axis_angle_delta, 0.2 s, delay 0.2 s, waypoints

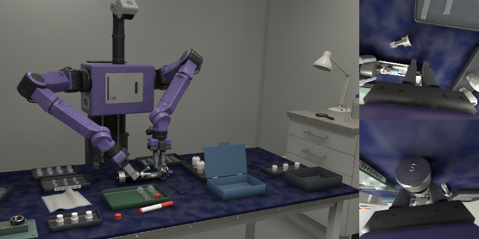R 461 -105 31, 20 58 -79, -98 12 -16, 46. L 438 31 51, 0 0 -100, 12 99 0, 18. Base. Camera 1860 -752 581, -83 52 -20, 52 85 4

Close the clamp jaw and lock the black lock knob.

right position: 0.0 -0.1 -0.1; rotation: -0.18 0.51 0.84 0.5; gripper: 3.6
left position: -0.3 0.1 -1.3; rotation: -0.59 0.44 0.68 0.5; gripper: 1.6
base: 0.0 0.0 0.0
